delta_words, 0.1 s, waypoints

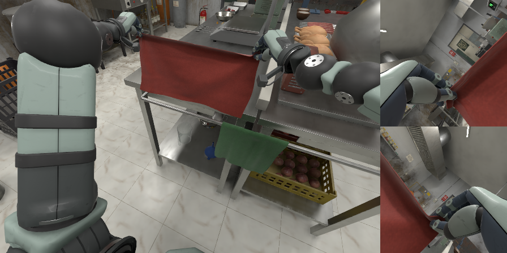R 196 204 493, -16 64 75, -14 -77 62, 0, tips 14 30 104, 19 40 105, 3 37 105, -11 38 102. L -184 206 668, 19 68 71, -18 74 -65, 0, tips 14 -34 106, 19 -43 106, 4 -40 106, -10 -38 102. Camera 1297, 0 73 69, 100 0 0

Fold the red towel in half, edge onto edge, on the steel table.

R right 32 down 54 away 69 tipaway 0t500510497i498494497m501498499r500501500 L right 32 down 55 away 69 tipaway 0 open 1t501474489i497516493m500507496r500500500
